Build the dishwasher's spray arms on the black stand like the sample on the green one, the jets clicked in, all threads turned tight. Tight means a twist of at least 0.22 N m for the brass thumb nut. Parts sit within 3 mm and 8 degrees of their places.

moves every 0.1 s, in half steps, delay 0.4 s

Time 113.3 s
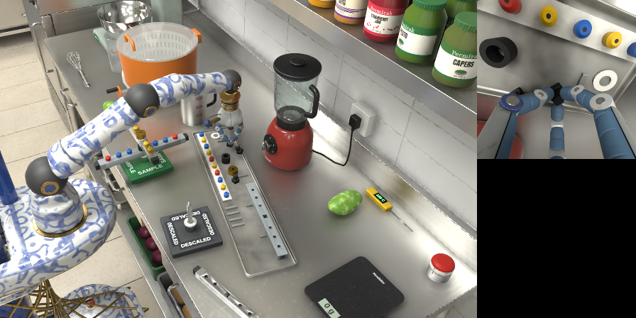C541 R499767586501600507494493600014t500487647i513507647m486510648e437690531

hold
Ri501501500
hold
hold
R500492500
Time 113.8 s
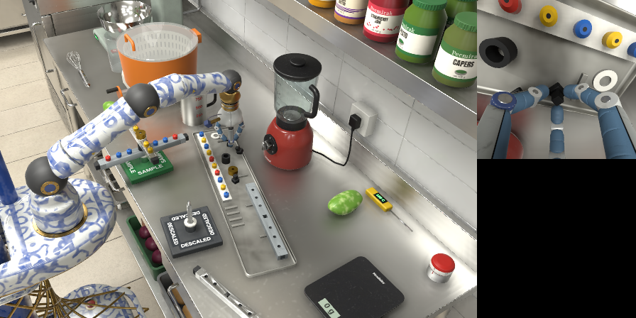C541 R499767586501600507494493600026t500479647i518510647m482512647e437690531

R500484500
R499476499
R499476499500500497500
R502478487504500486500e484460474
R507480472507500472500
R511486452510502454500
R510492443512502441500
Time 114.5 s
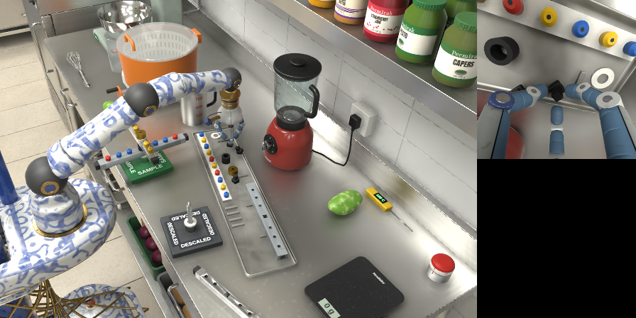C541 R499764585501600507494493600028t500478647i519511647m481512647e437689531

R505500452511500450500
R502504466508500466500
R504506483502500485500
R500500494500500494500
hold
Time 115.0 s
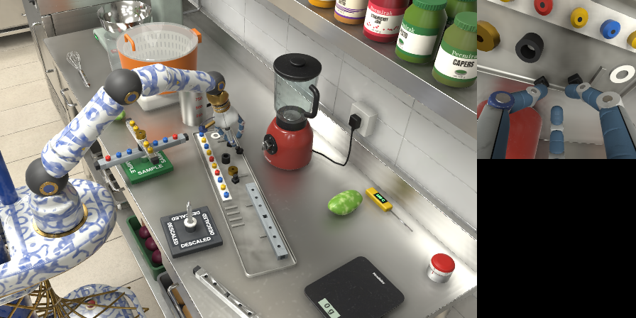C541 R502761577531594512492490599028t500478647i519511647m481512647e426671522

hold
R503512503499502499500
R505522503497502497500
R508524503
R508520503
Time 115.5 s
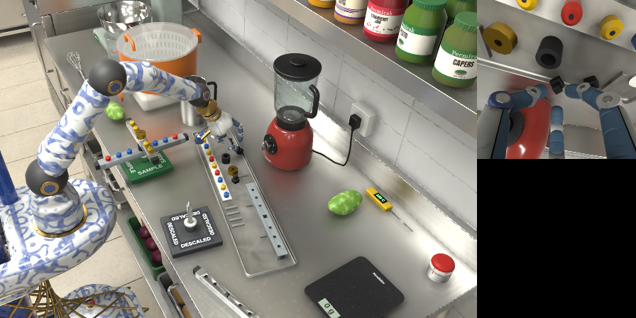C541 R503761572546588515490488599028t500478647i519511647m481512647e419665521

R508514500
R506508500
hold
R500500500
hold
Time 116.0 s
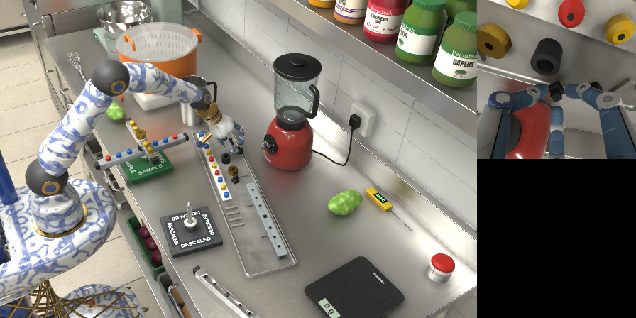C541 R504765573547587513491490599028t500478647i519511647m481512647e421668524

hold
Rt500504500i497498500m502498500
Rt500506500i495497500m504497500
Rt500506500m504497500
Rt500506500i495497500m505497500
Rt500506500i495497500m505497500
Rt500506500i495497500m505497500
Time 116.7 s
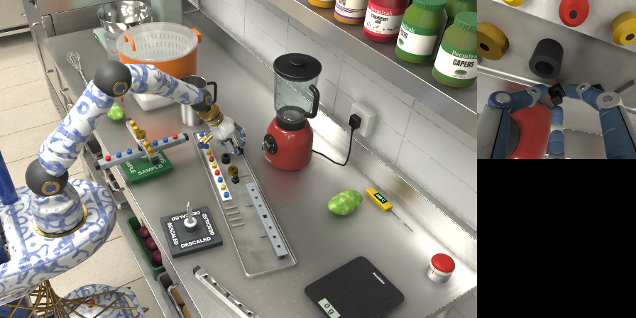C541 R505767573547587513491490599027t500478647i518511647m481511647e421668524

Rt500501499i495497499m500500499
Rt500504498i497498498m504497498
Rt500507496i493496495m508495495
Rt500509496i492496495m510494495
hold
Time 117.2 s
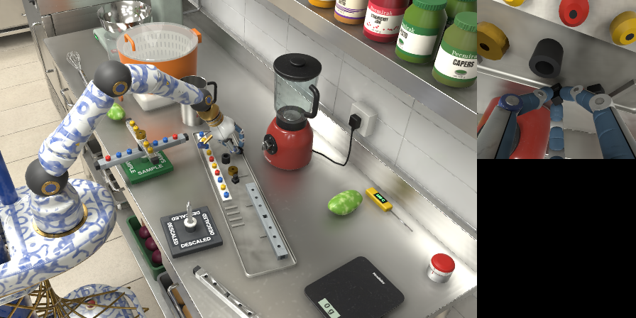C541 R505767573547587513491490599013t500487648i512507647m486508648e421668524

R497496500t500507497
R496492498500500503500
R497492500496500514500
R501496501490500531500
R504500507485500549500
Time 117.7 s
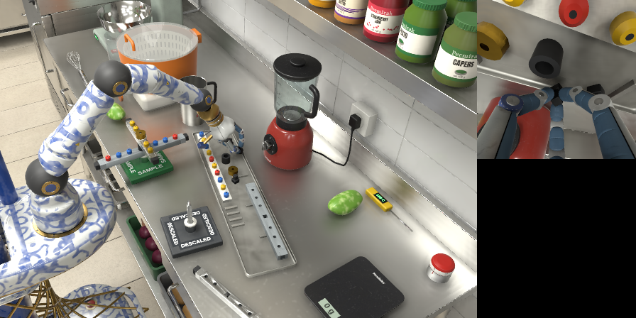C541 R505767573547587513491490599010t500488647i510506646m487508647e421668524

R502500509481500560500m509493495
R500500508486500553500t500508496i492495495m510492494
R498502504489500536500t500509496i490495495m512491494
R499502501493500519500t500510495m512491493
Ri490495495
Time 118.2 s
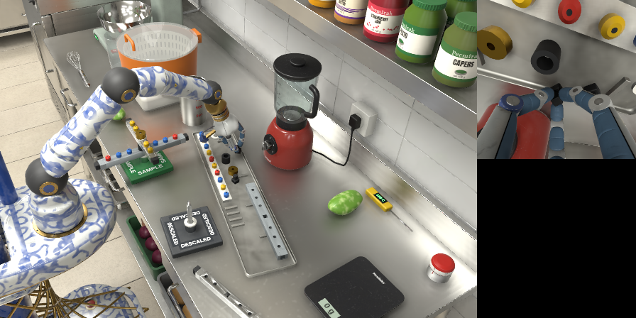C541 R504765574529596508493494600010t500488647i510506646m487508647e429674522

Rt500508496i492496496m510493495
Rt500507497i494496497m508494496
hold
R500504500m509493495
R499508499
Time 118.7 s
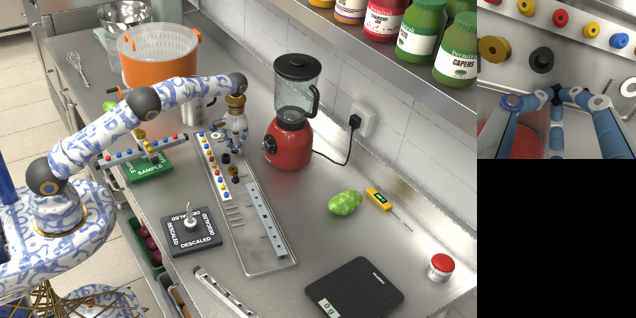C541 R503766575500600500493500600010t500488647i510506646m487508647e439690528

R499508499
R500504500
hold
hold
Rt500505497i495498497m506495496
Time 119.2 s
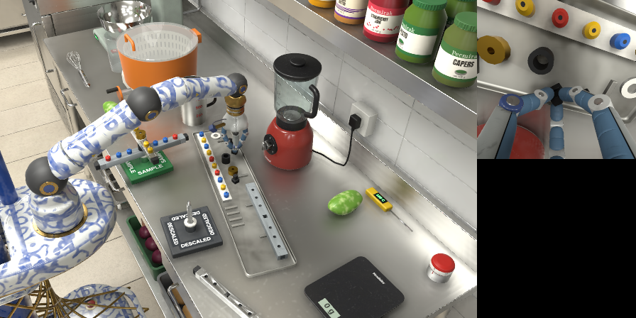C541 R503767575500600500493500600010t500487647i510506646m487508647e439690528

Rt500502499i498499499m502498499
Rt500499500i501500500m499500500
Rt500499500i501501500m499501500
Rt500498500i502501500m498501500
Rt500498500i502501500m498501500
Rt500494500i505503500m495503500
Rt500489500i510506500m491505500
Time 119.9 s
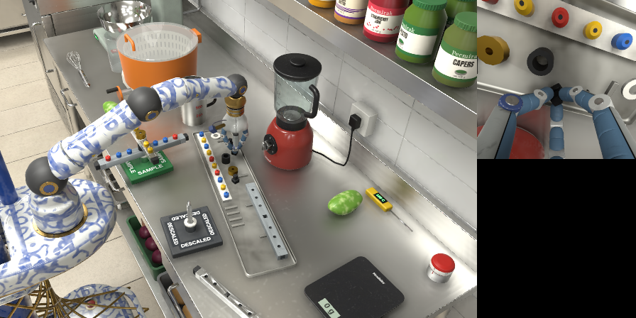C541 R503767575500600500493500600012t500486647i511506646m486508647e439690528

Rt500485499i514508500m487507499
Rt500484499i515509500m486508499
Rm491505500
Rt500494500
hold
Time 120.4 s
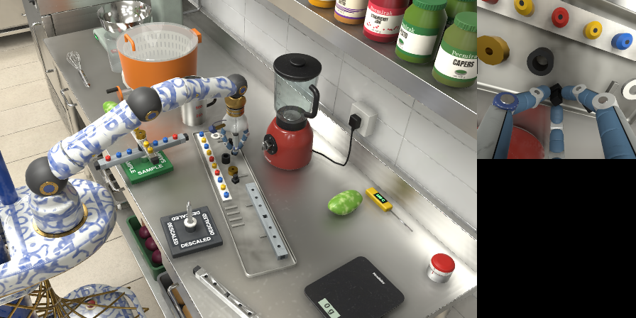C541 R503767575500600500493500600024t500480647i516509646m481511647e439690528

hold
hold
hold
hold
hold
hold
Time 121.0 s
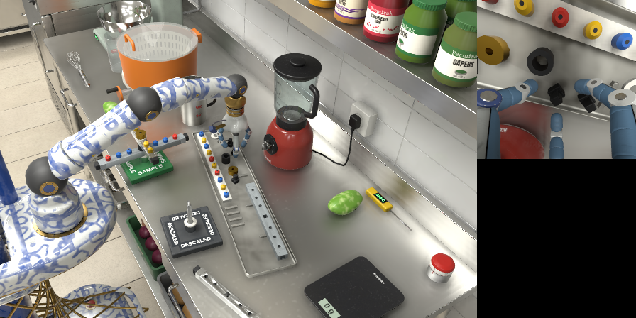C541 R503767575500600500493500600055t500464646i531518646m469518647e439690528

R500494500
R500486500
R500466497500502500500
R502446493500508500500
R507422478500528500500
R513406461500548500500
R517402447500564500500
R519412440500572500500
R520450439500576500500
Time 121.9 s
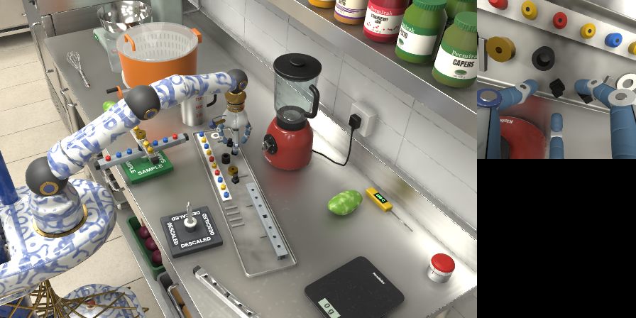C541 R503761574500600500496500600055t500464646i531518646m469518647e438689527

R520486439500576500500
R520508439500576500500
R521512436500576500500
R519514437500576500500
R520514439500576500500
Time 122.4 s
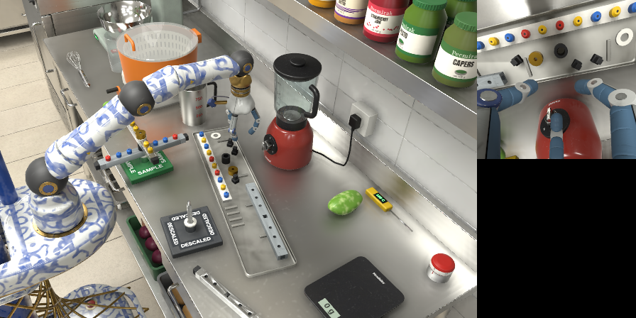C541 R507740561501600500550499587055t500464646i531518646m469518647e436683523

R520512439500576500500
R520512439500576500500
R519514437500576500500
R519514437499576499500
R520512439499576499500
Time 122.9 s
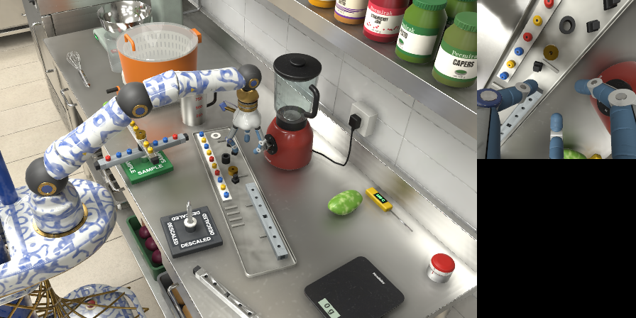C541 R512743545500600500594499535055t500464646i531518646m469518647e436680517

R520512439500576500500
R520514439500576500500
R520514439500576500500
R519512437501576499500
R519512437500576497500
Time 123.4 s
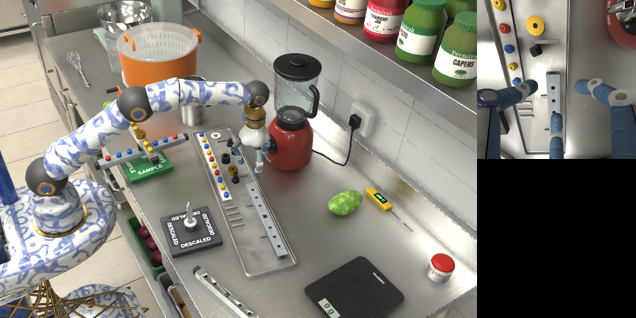C541 R517746529501600500594499467055t500464646i531518646m469518647e438680512

R519514437499576499500
R520516442500574500500
R520518444500570500500
R517520447500564500500
R514520455501554499500
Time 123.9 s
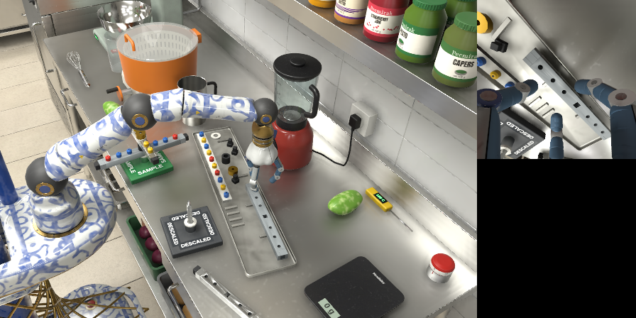C541 R522750512501600500552500414055t500464646i531518646m469518647e441684508

R512518462501546499500
R509514471499534499500
R505510482499522499500
R503504492500512500500
hold
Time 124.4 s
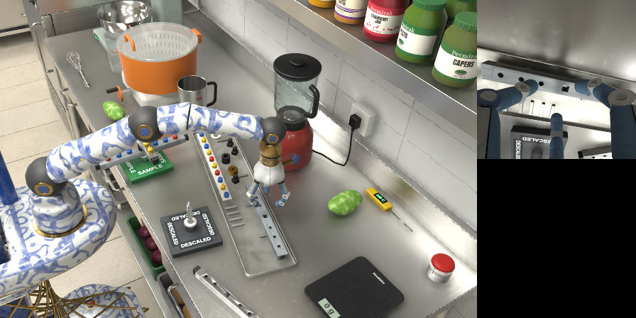C541 R526754498501600501494501400055t500464646i531518646m469518647e445690503

hold
hold
R497520503
R496542504500500503500
R496546504
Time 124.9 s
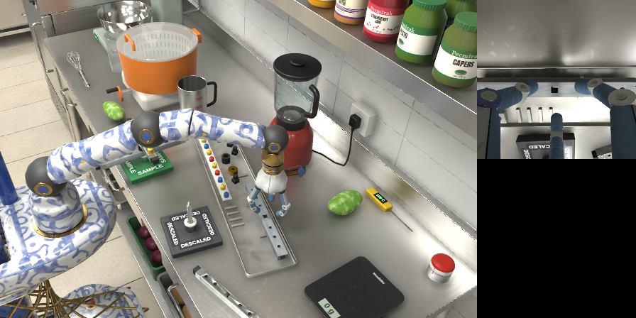C541 R528757494501600501475501403055t500464646i531518646m469518647e446692501

R499538501
R500528500
R500520500
hold
hold
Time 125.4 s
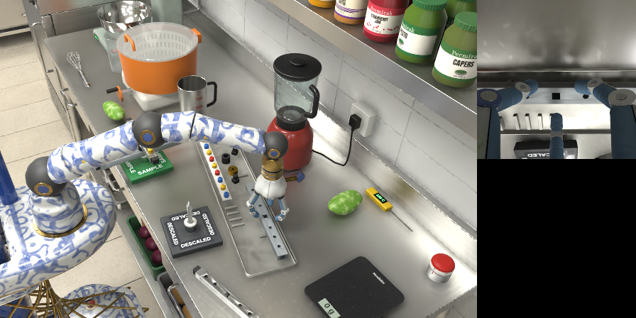C541 R527763494500600500475500403055t500464646i531518646m469518647e447693502

hold
hold
Rt500503500i498499500m503498500
Rt500505500i496498500m504497500
Rm504497500
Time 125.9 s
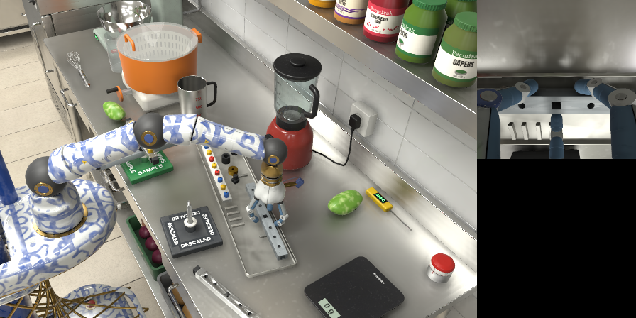C541 R527768494500600500475500403055t500464646i531518646m469518647e447694502

Rt500505500i496498500m505497500
R500500500t500505500i496498500m505497500
Rt500505500i496498500m505498500
Rt500500501i496498500m501500500
Rt500499500i496498500
Ri496497500m500500499
Ri495497500
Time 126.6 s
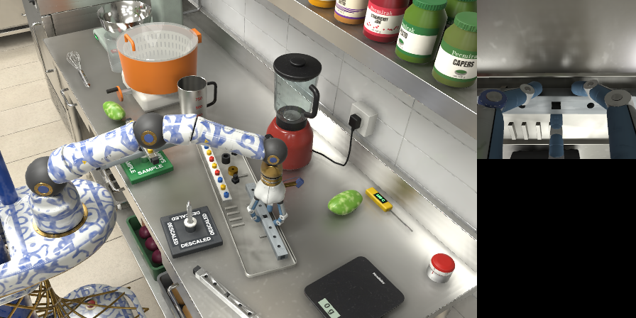C541 R527768494500600500475500403043t500471647i526515646m474515647e447694502

Ri495497500
Ri494498500
Ri494497499m501500500
Rt500504499i495498498m505498499
Rt500507498i491496496m509495497
Rt500510497i488494494m513493495
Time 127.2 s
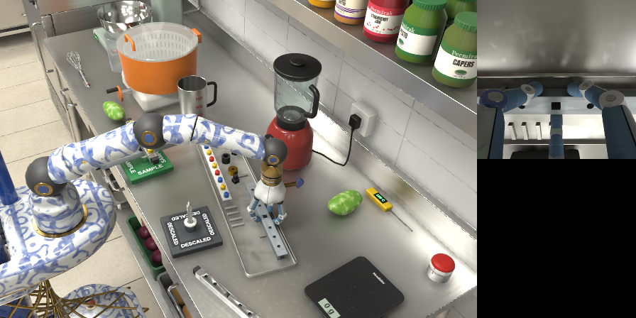C541 R527768494500600500475500403040t500471647i522512647m473515647e447694502

hold
Rt500505498i490496495
R500498500i491498496
R500492500
R500482500
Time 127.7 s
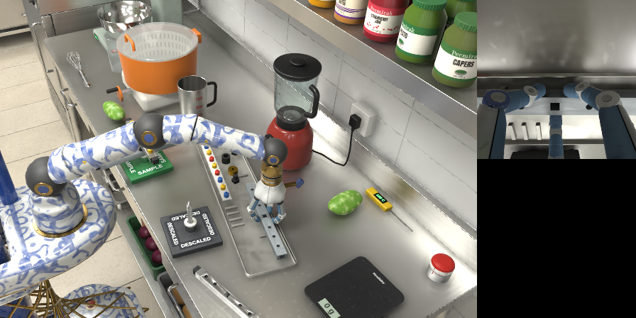C541 R527768494500600500475500403033t500476645i518508646m474514646e447694502

R500464500i491500497
R497446503503502497500
R485426511513514488500
R468414521527526479500
R451406533545536476500e403372469
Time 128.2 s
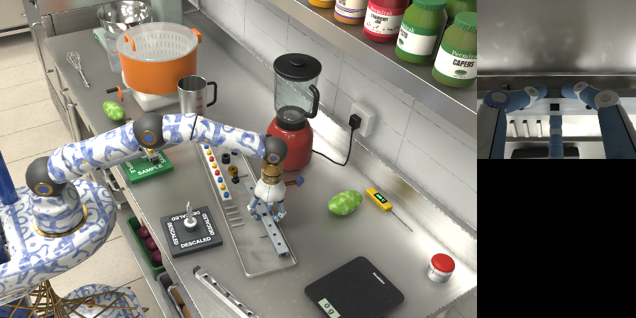C541 R527765494500600500475500403031t500477645i517506645m474514646e447694502

R441406542564542475500
R435406545576542480500
R432408547582536486500
R432416550584530486500
R433426552584530483500
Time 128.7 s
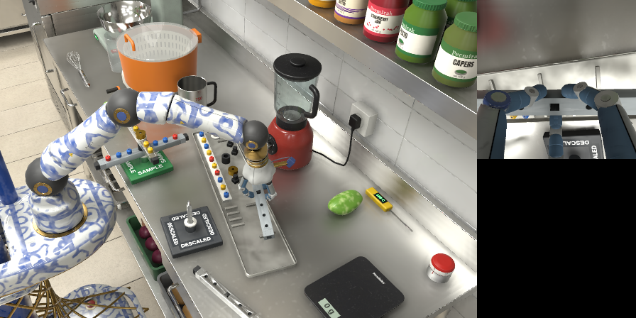C541 R521745501517596522459528413031t500477645i517506645m474514646e434674500

R432440553582534478500i491500497
R435456553578538476500
R442478546571542477500
R450500540563540481500
R461520532552534486500m512493495
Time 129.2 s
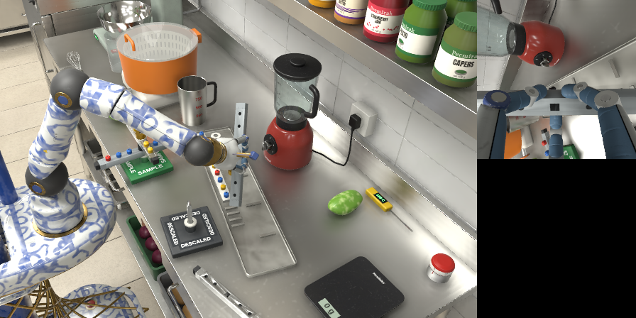C541 R504723515547556569449580469031t500477645i517506645m474514646e407654489

R472532523539526489500
R487538512524514494500i490501496
R496534504
R500520500
R500506500500500500500i491500497
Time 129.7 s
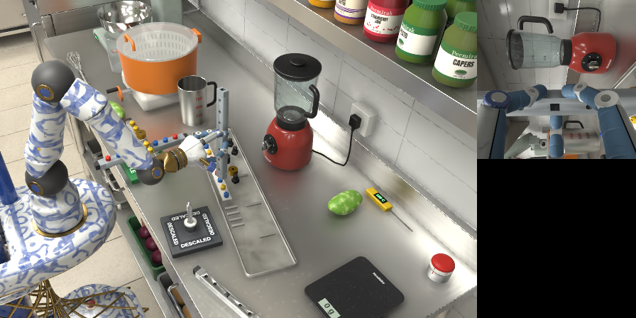C541 R492721526576506564466588532031t500477645i517506645m474514646e396650491

hold
R500498500
R501498501
R509502508
R520506514500498500500
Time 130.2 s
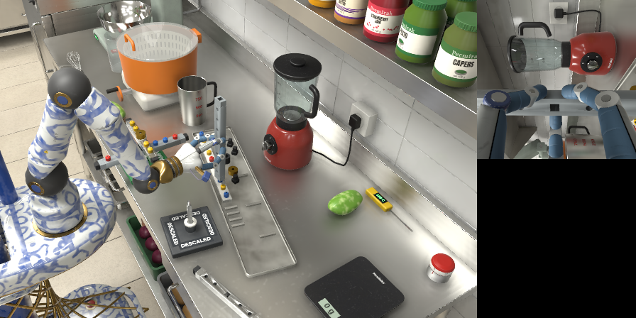C541 R491726527579500561469586540031t500477645i517507645m473514646e405654489

R534510520500496500500
R541512525500496500500i491501497
R540510526501496499500
R533508524501496499500
R523506517i492498497m512494496
R516504512500498500500
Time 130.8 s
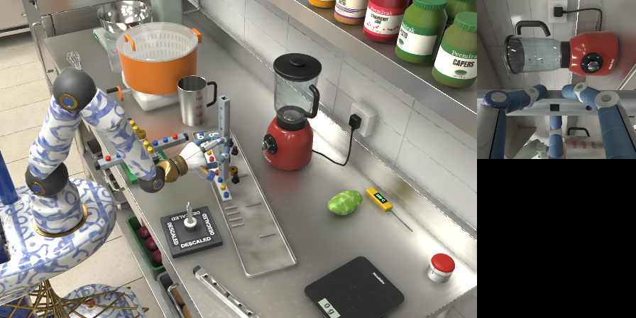C541 R495727530578500563469587539031t500477645i517507645m473514646e409656489

R508502506
hold
hold
hold
R500502500i491499497m512493496
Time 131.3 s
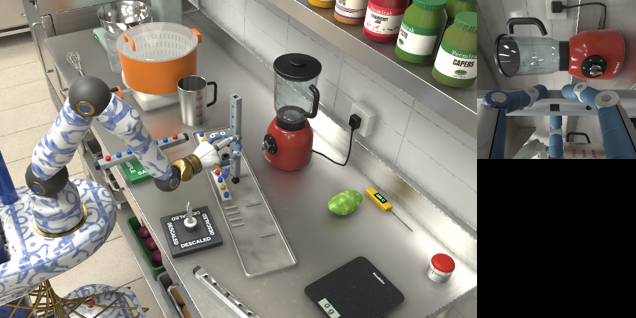C541 R503729535576499565468586539031t500477645i517507645m474514646e416659490

R500506500501500501500
R500508500503502503500
R499510499i491500497
R499510499
R501512499
R500512500
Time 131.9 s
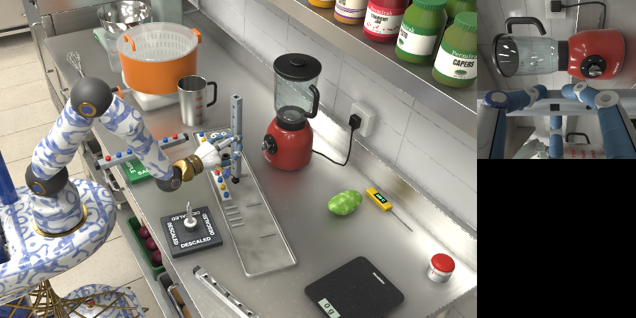C541 R503730535576499565468586539031t500477645i517506645m474514646e417660490

R500510500
R500510500
R500512500
R500512500
R500512500
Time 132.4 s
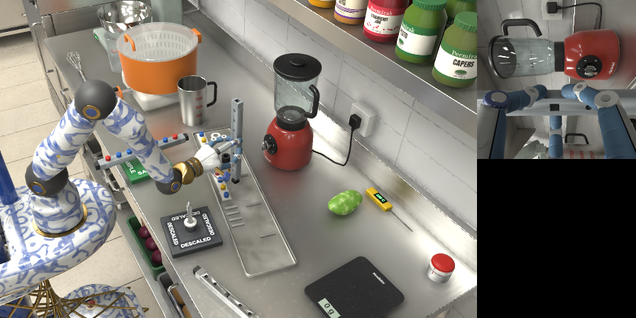C541 R503733535576499564467586540031t500477645i517506645m473514646e419662489

R500500500i492502497
R500496500i493504498m514496496
Rt500503499m514497496
Ri492503498
hold
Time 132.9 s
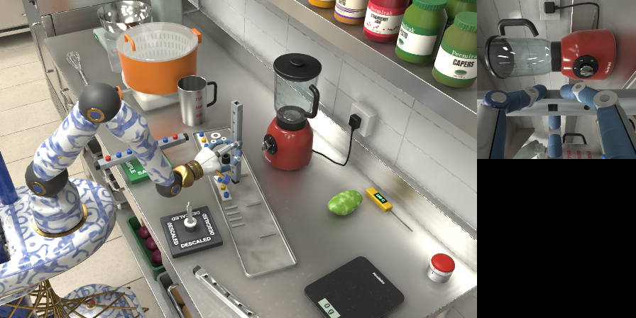C541 R503736535576499564467586540030t500477645i516504644m472512646e422663489

hold
R500490500
R500478500
R500468500t500501500m513494495
R500464500i491502497
R500470500i491503497
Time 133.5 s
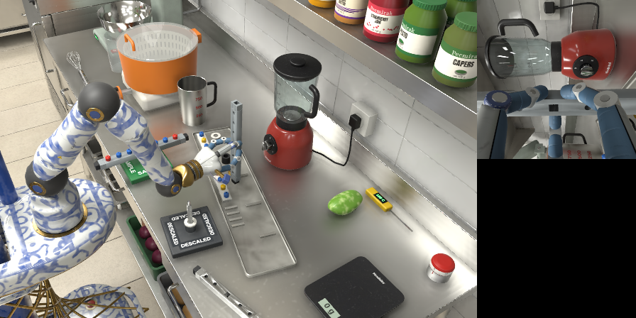C541 R503735535576499564467586540029t500479644i516506644m473514647e421663489

R500478500
R500488500
Ri491503497
hold
hold
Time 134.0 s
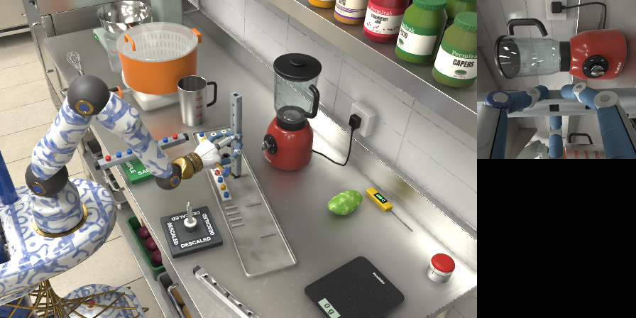C541 R503728535576499564467586540029t500479644i516506645m473515647e415659490

hold
R499474501497498497500t500499500
R498452504489498491500m514494495
R495454510472496474500
R492474518454494458500
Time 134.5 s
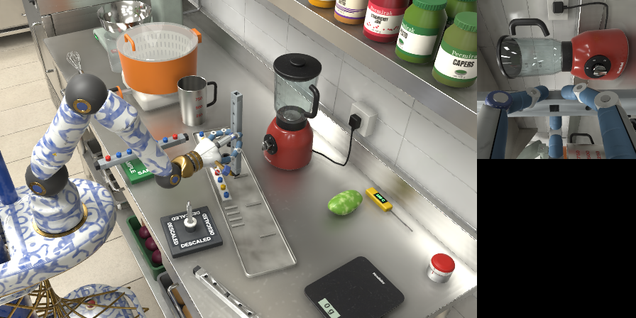C541 R503727535576499564467586540029t500480644i516507645m472515647e414658490

R492488524442492444500
R490494528436490437500
R490496528434490433500
R490498528436490431500
R489498526437490430500t500502499i493498497m513494496
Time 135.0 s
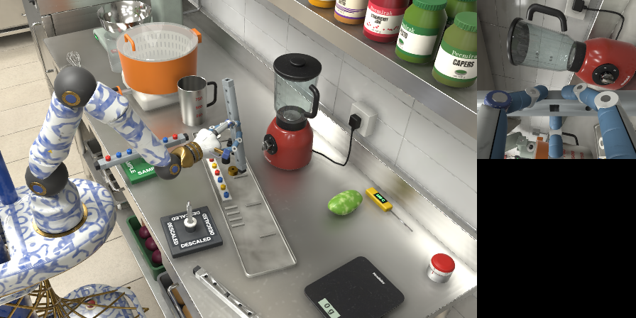C541 R502719538574500567486598516030t500479644i516507645m473514647e408655493

R489498526439490429500
R489498526440490427500
R490498528442490429500
R490498528442490426500
R490498528443488425500
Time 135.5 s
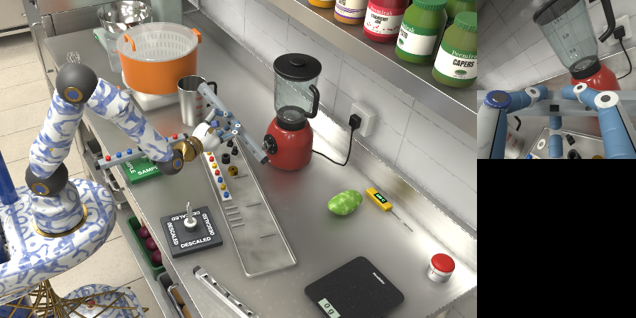C541 R499718545567500574543581460030t500479644i516507645m472514647e408655496

R489498526445488423500i492500497
R489498526448490423500
R489498526451490421500
R490498528451490421500
R491500526455490425500
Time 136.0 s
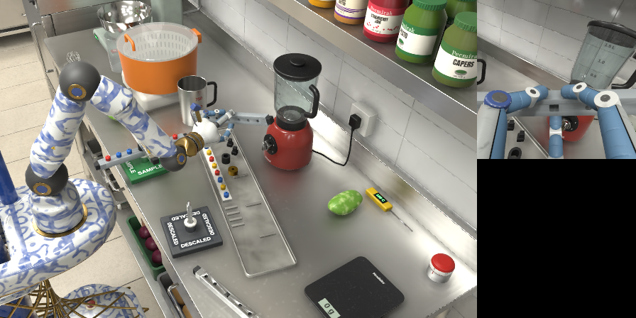C541 R497718553560500580580510441030t500479644i516506644m472514647e409655499

R490504522460492431500i493501498
R492514518468492443500
R494526514476494455500
R497534508487496474500i492501497
R500532503
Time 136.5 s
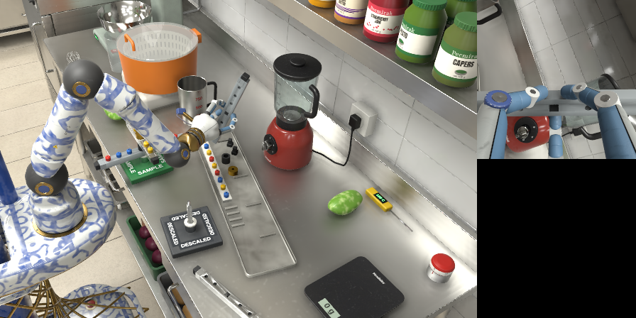C541 R494718560552499585564434460030t500479644i516506644m472514647e410656502

R500520500499500499500
hold
hold
Ri492502498
R501500501
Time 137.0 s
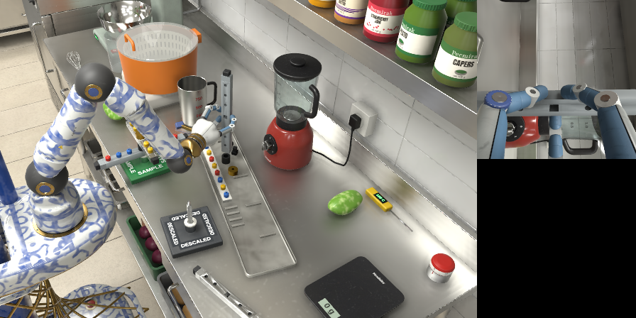C541 R493725563549499587545415474030t500479644i516506644m472514647e416659505

R508502512e507504496
R516504524500498500500
R525508537499496499500
R527510548499496499500
R525510542499496499500
R517506528
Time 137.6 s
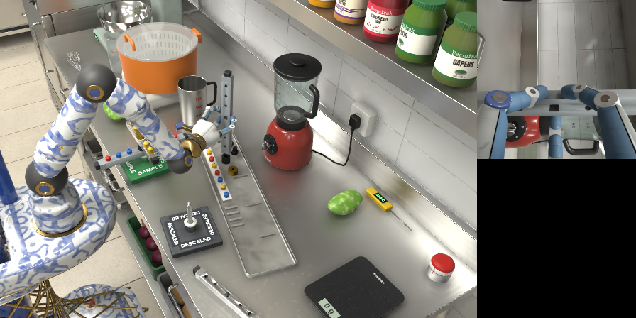C541 R493726564549499587545414474030t500479644i516506645m472514647e417660505

R508500512
hold
hold
hold
R500500500
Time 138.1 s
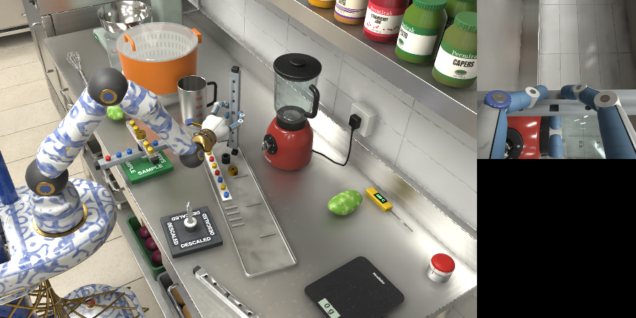C541 R500728573546500589545414477030t500479644i516506645m472514647e422664508

R500504500
R500508500m514495495
R499510499501498499500
R499510499
R500510500
R500512500
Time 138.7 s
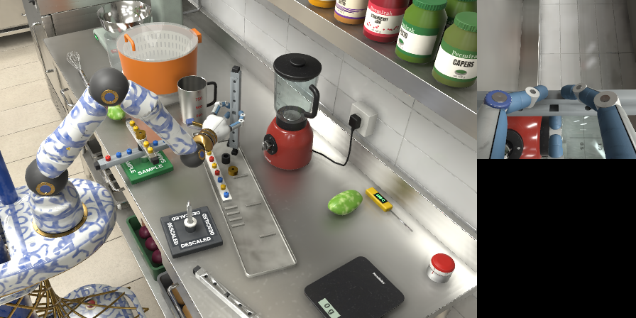C541 R500728573546500589545414477030t500479644i516506645m472514647e423665508

R500512500
R501510499i491502497
R500510500
R500510500t500501500
R500512500
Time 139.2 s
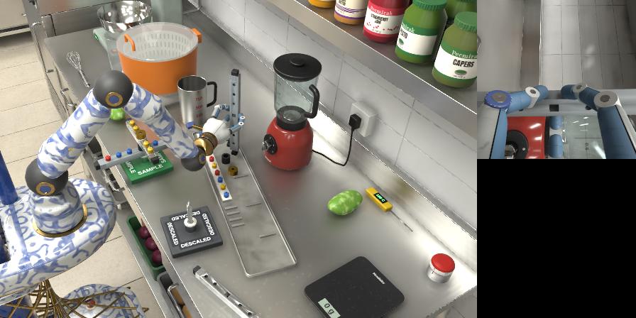C541 R500731573545499589544414476030t500479644i516506645m473514646e425666509

R500512500m513493496
R500498500
Ri489499496
Ri490499496
Rt500502499i493497497m513493495
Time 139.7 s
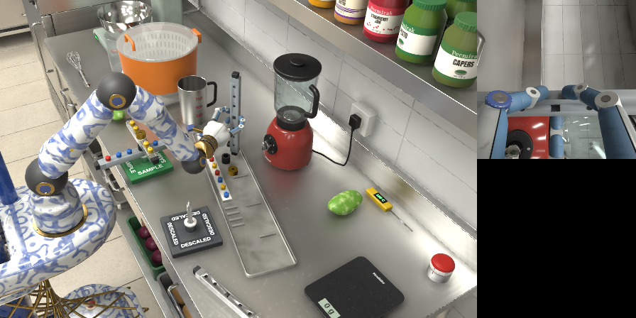C541 R500734573545498589544414476030t500480644i516508645m473516647e427668509

hold
Ri493498497
R500496500i492499497
R500486500m512494496
R499476499i492500497
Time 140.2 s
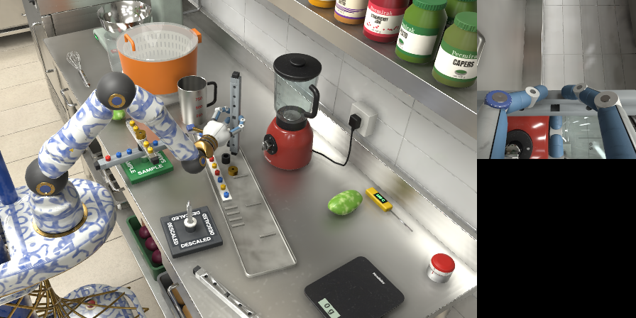C541 R500733573545499589544414476030t500478644i516506645m473515647e427668509

R499466499
R500464500
R500472500
R500480500
hold
